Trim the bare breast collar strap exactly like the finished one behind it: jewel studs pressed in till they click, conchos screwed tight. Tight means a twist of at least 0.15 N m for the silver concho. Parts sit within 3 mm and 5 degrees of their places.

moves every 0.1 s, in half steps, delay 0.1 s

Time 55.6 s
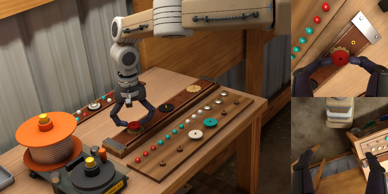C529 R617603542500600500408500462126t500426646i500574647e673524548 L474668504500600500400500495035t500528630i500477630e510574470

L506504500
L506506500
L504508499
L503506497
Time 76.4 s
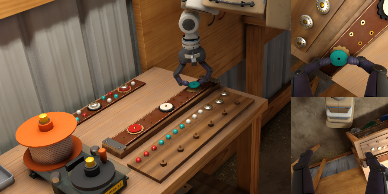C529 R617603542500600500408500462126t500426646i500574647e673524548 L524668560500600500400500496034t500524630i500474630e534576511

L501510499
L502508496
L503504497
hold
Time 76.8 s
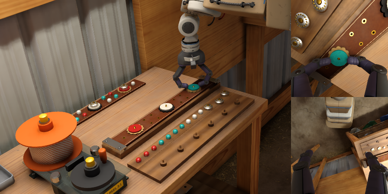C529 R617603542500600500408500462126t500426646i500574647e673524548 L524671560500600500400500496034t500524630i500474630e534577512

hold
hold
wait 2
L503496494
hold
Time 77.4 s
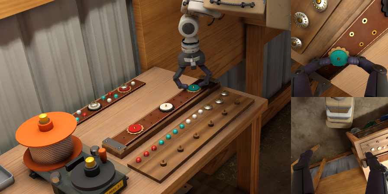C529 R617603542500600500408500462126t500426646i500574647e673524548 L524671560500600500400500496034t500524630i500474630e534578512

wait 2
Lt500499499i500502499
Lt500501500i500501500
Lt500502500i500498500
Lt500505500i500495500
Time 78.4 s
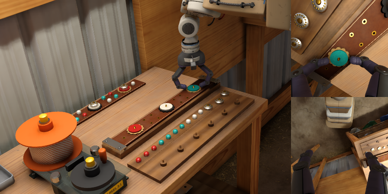C529 R617603542500600500408500462126t500426646i500574647e673524548 L524671560500600500400500496047t500532630i500469631e534577511

Lt500501501
L503494497
L503490497
L504484496
L505476493t500488500i500511500
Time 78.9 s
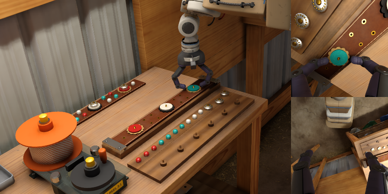C529 R617603542500600500408500462126t500426646i500574647e673524548 L524670560500600500400500496048t500533630i500468631e534577511

L502470487t500497500i500504499
L496472471t500490496i500516494e477476478
L487484450t500496499i500505499e461480460
L478494425i500504501e446486441
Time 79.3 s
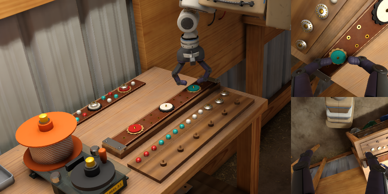C529 R617603542500600500408500462126t500426646i500574647e672524548 L522665555500600501400500496026t500523628i500480628e528572505

L472498404
L469496392t500501500i500502500
L469496390t500493497i500514494
L468496391t500499500i500499500
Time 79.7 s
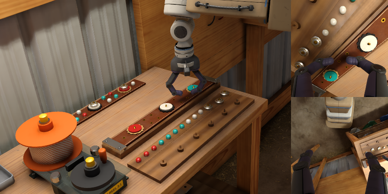C529 R617603542500600500408500462126t500426646i500574647e673524548 L515666535500600501400500496021t500521629i500483629e515570486

L467496390t500500501i500496502
L467496390
L467498387
L472502401
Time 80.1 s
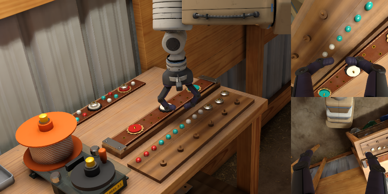C529 R617603542500600500408500462126t500426646i500574647e673524548 L508666512500600501400500496024t500521630i500480631e509571464

L478508423
L488510451
hold
L502498496
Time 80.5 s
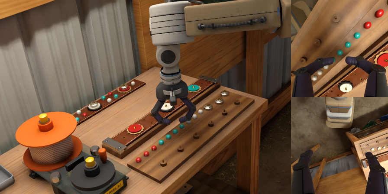C529 R617603542500600500408500462126t500426646i500574647e673524548 L504668501500600500400500496025t500521630i500479631e508572454

L503496500
hold
L503508497
L504526499
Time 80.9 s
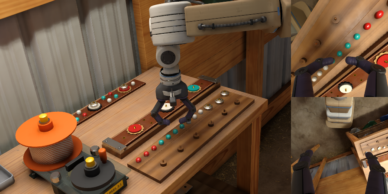C529 R617603542500600500408500462126t500426646i500574647e673524548 L504668501500600500400500496025t500521630i500479631e508572454

L506536500
L503534500
L501524499t500494500i500505500
L503516497
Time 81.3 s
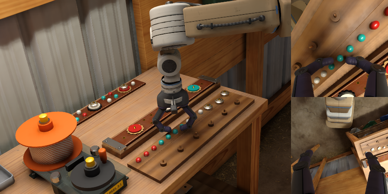C529 R617603542500600500408500462126t500426646i500574647e673524548 L504676501500600500400500496023t500520630i500480631e508575457

L504506499i500505500
Lt500497500i500505500
L501500499t500503500i500505500
Li500505500
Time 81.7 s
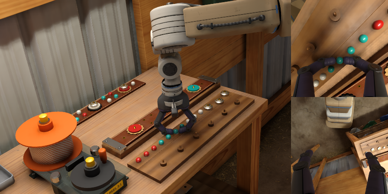C529 R617603542500600500408500462126t500426646i500574647e673524548 L504676501500600500400500496014t500516630i500485630e508575457

Li500505500
Li500505500
Li500505500
L500496497t500499500i500501500
L500490497t500496499i500504498
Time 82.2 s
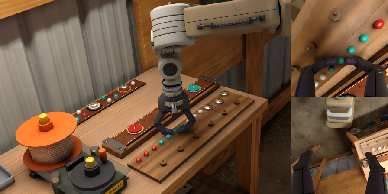C529 R617603542500600500408500462126t500426646i500574647e672524548 L505676501500600500400500496014t500519630i500488630e508575457

L501474501t500493498i500507496
L505454509t500493497i500509495
L509448527i500509495
L511452550t500494497i500510495
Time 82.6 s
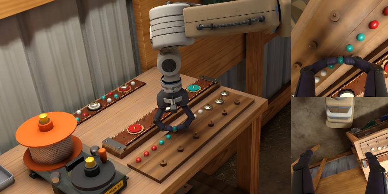C529 R617603542500600500408500462126t500426646i500574647e673524548 L504671502500600501400500496011t500516629i500488630e508573457

L515466576
Re496502496 L517480598e514486601
L518492611
L518496614
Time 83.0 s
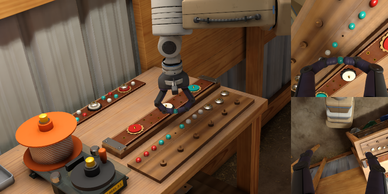C529 R617603542500600500408500462126t500426646i500574647e673524548 L507666519500600500400500496011t500516629i500489630e511570475

L519496613
L520496614
L518500603
L513506580
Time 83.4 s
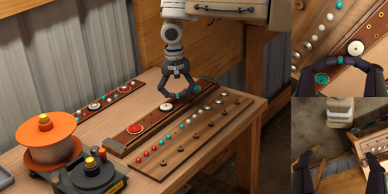C529 R617603542500600500408500462126t500426646i500574647e673524548 L510666543501600500400501496011t500516629i500489630e521572497

L509506549
L506502522
hold
hold
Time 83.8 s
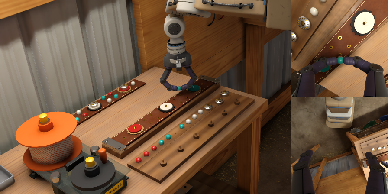C529 R617603542500600500408500462126t500426646i500574647e673524548 L512667552500600500400500496011t500516629i500489630e526575504

hold
L503504497
L504512496
L504516496
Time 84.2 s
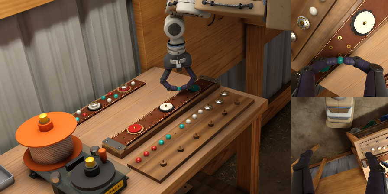C529 R617603542500600500408500462126t500426646i500574647e673524548 L512668552500600500400500496011t500516629i500489630e526575504

L503514497
L503510497
L503506497
hold
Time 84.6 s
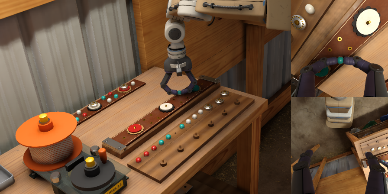C529 R617603542500600500408500462126t500426646i500574647e673524548 L512671552500600500400500496011t500516629i500488630e527577504

hold
hold
L503498497t500497499i500506497
Lt500501500i500501500
Lt500502500i500498500
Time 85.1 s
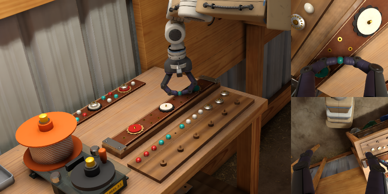C529 R617603542500600500408500462126t500426646i500574647e673524548 L512672552500600500400500496011t500516629i500488631e527578505

Lt500504500i500496500
Lt500504500
L503496497t500502500i500497500
L504484499t500499500i500496500
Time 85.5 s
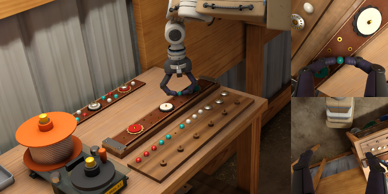C529 R617603542500600500408500462126t500426646i500574647e673524548 L512672552500600500400500496019t500520629i500485631e527578505

L504474499t500493501i500505500
L504476496
L504484496
Lt500497500i500506499
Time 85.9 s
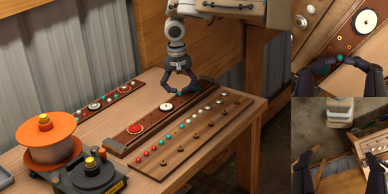C529 R617603542500600500408500462126t500426646i500574647e673524548 L512669552500600500400500496010t500514630i500487631e526576504

Lt500497500i500506500
Lt500497500i500505500
L503498497t500496500i500505500
L503500497t500496500
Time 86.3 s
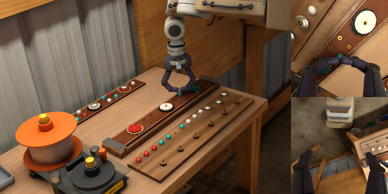C529 R617603542500600500408500462126t500426646i500574647e673524548 L512669552500600500400500496001t500511630i500493631e526575504

L503504497t500496500
L503512497t500500499
L504520496t500496497i500508495
L504530496t500489492i500519487
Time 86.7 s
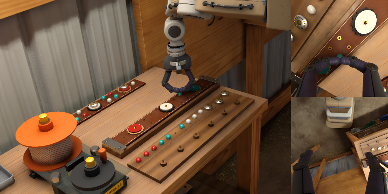C529 R617603542500600500408500462126t500426646i500574647e673524548 L511670552500600501400500496000t500509629i500495630e527577504

L503536497t500483488i500526479
L502534496t500483490i500526481
Lt500484492i500526483
hold
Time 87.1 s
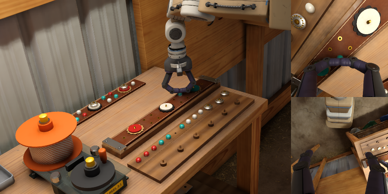C529 R618603541500600500408500462126t500426646i500574647e672524548 L512671552500600501400500495000t500507625i500495626e528578505

hold
L502508496i500526484
L503486494t500491497i500517491
L503472489t500504502i500499500
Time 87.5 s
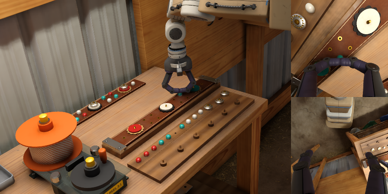C529 R618603542500600500408500462126t500426646i500574647e672524548 L512670552500600501400500496000t500507627i500496627e527577505

L504464480t500513504i500485502
L509470457t500514504i500483503
L513484434t500510502i500486503e457482441
L512494410t500504499i500493501e453482421
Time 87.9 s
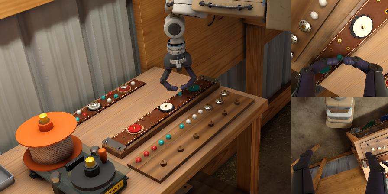C529 R617603542500600500408500462126t500426646i500574647e673524548 L512666547500600501400500496019t500519631i500484630e520572495

L512498392e452488406
L514498385
L515498389
L514504406
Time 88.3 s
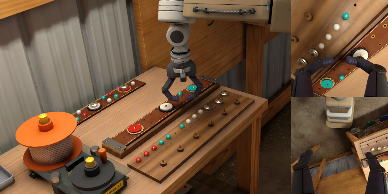C529 R617603542500600500408500462126t500426646i500574647e673523548 L514666525499600501400499496025t500521630i500480631e511571475

L510510431
L507508464
hold
L503498497
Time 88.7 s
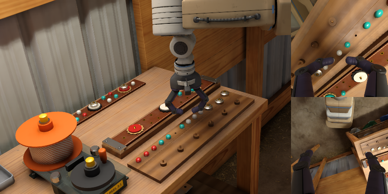C529 R617603542500600500408500462126t500426646i500574647e673523548 L515667513500600501400500496025t500522630i500480631e509572467

hold
L503500497
L504516499
L506534500
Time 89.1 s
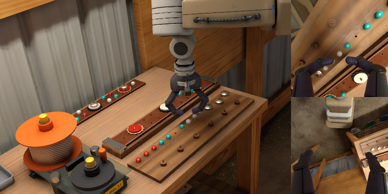C529 R617603542500600500408500462126t500426646i500574647e673523548 L515668513500600500400500496025t500522630i500480631e509573467

L504536499
L504528499t500494500i500505500
L503518497
L501510499i500505500
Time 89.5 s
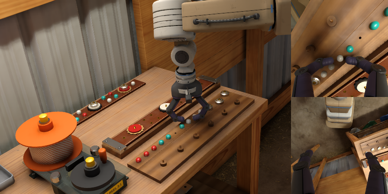C529 R617603542500600500408500462126t500426646i500574647e673523548 L516675513500600500400500496020t500519630i500482631e509576469

L501504499t500497500i500505500
Li500505500
Lt500503500i500505500
Lt500501499i500502499
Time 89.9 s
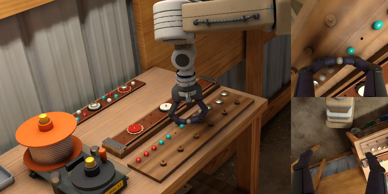C529 R617603542500600500408500462126t500426646i500574647e673523548 L516676513500600500400500496013t500516630i500486631e509576469

Lt500497498i500505497
Lt500493497i500507496
Li500508496
L504492499t500494498i500509496
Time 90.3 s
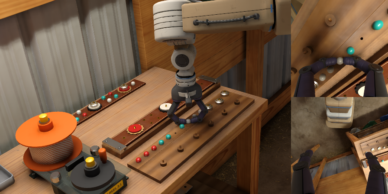C529 R617603542500600500408500462126t500426646i500574647e673523548 L515677513500600500400500496011t500515629i500487630e509576469

L503482500
L499464501
L490450504
L474450510
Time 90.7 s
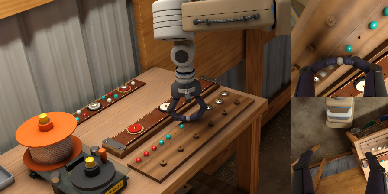C529 R617603542500600500408500462126t500426646i500574647e673523548 L514671514500600501400500496011t500515629i500487630e509574467

L457458515
L437474523
L422488528
L417496530
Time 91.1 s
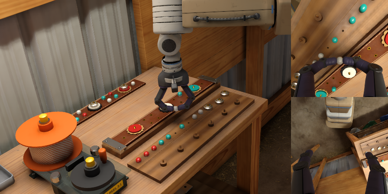C529 R617603542500600500408500462126t500426646i500574647e673523548 L502666518501600500400501496011t500515629i500487630e510572471

L420498528
L431502525
L451506518
L476504509
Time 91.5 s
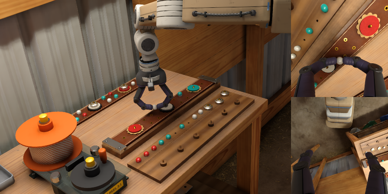C529 R617603542500600500408500462126t500426646i500574647e673523548 L487667524501600500400501496011t500515629i500487630e513573481

hold
L503496497
L503496497
hold
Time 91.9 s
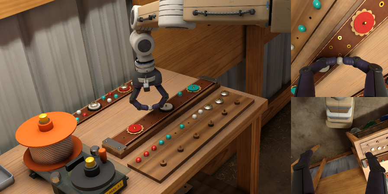C529 R617603542500600500408500462126t500426646i500574647e673523548 L486667524500600500400500496011t500515629i500487630e513574482

L503498497
L503508497
L503518497
L503520497
L504516499
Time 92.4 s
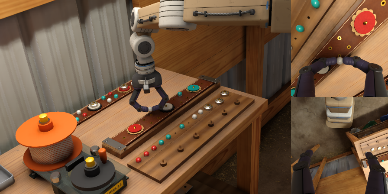C529 R617603542500600500408500462126t500426646i500574647e673523548 L486670524500600500400500496011t500515629i500487630e514576483

L504510499
L504506499
hold
hold
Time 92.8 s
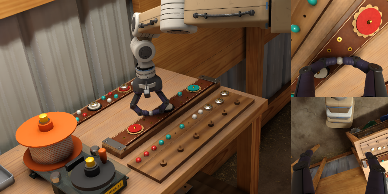C529 R617603542500600500408500462126t500426646i500574647e673523548 L486673524500600500400500496011t500514629i500487630e514577484

hold
Lt500497499i500505498
L503500497t500501500i500501500
Lt500502500i500498500
L504498499t500504500i500496500
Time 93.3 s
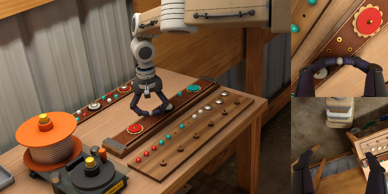C529 R617603542500600500408500462126t500426646i500574647e673523548 L486673524500600500400500496013t500516629i500486630e514577484

L504496499
L504490499
L504480499
L506472497t500494501i500504501
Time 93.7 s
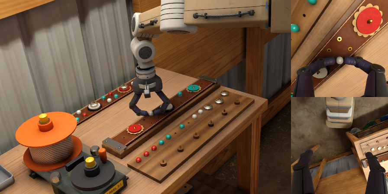C529 R617603542500600500408500462126t500426646i500574647e673523548 L486671524500600500400500496019t500519629i500483630e514576483

L506476497
L503484497i500505500
Lt500497500i500505500
L504494499t500497500i500505500
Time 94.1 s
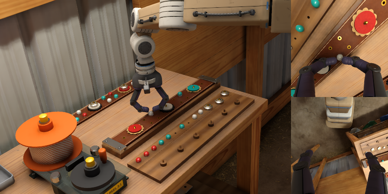C529 R617603542500600500408500462126t500426646i500574647e673523548 L486669524500600500400500496008t500512630i500488631e513575483

L504496499t500497500i500505500
L504498499t500496500i500505500e502494511
L504502499t500496500i500505500e505496512
L504504496t500496500e502504509
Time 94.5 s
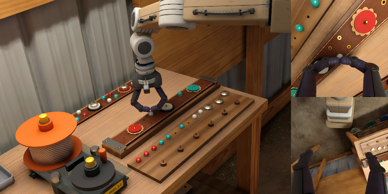C529 R617603542500600500408500462126t500426646i500574647e673523548 L486669524500600500400500496000t500508630i500493631e514574483

L503510497t500499499i500503498e504512510
L504518496t500492494i500514490e502520511
L504530496t500486489i500524482
L502536496t500483488i500527479
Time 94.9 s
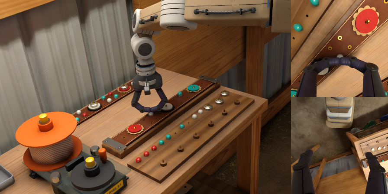C529 R618603542500600500408500462126t500426646i500574647e673524548 L486671524500600501400500496000t500506626i500495627e514575484

L502534496t500484490i500526481
Lt500484492i500526483
Li500526484
hold
